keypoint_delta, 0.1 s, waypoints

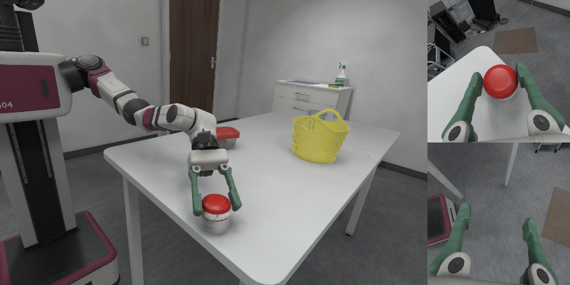R -433 385 209, 63 74 26, 24 13 -96, 100. L 25 280 380, 23 57 -79, -96 0 -29, 65. Camera 1082, 2 36 93, 100 -7 0

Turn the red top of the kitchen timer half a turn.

R501500500 L500500500488501496513501504
